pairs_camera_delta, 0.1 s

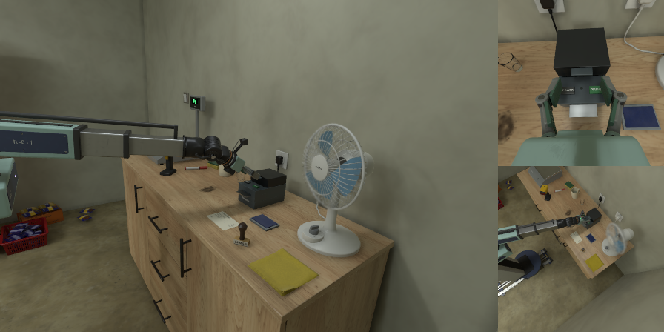R 8 32 1081, 62 42 66, 61 26 -75, 67. Base. Camera 483, 6 -96 -29

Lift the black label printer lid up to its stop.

position x=+17 y=+12 z=+15 rotation rx=+0.2 ry=+0.1 rz=-0.3 | base forward=+0 left=+0 turn_left=+0.0
